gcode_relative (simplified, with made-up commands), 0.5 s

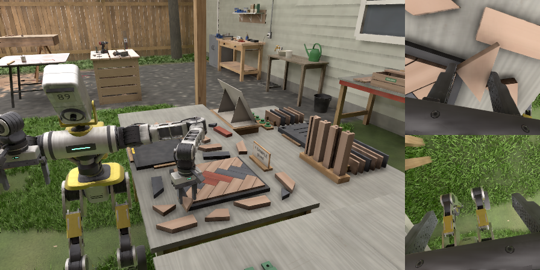R 382 -131 237, 0 0 -100, 0 -100 0, 110. L 390 399 72, 0 0 -100, 20 -98 0, 47. Base. Camera 1274 224 749, -88 24 -41, 26 96 -1

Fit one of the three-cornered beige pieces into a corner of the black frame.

T2 G91 G1 X0.0 Y0.0 Z0.0 A0.0 B0.0 C0.0 S37.4
M100 (base) -138.6 -2.0 1.4
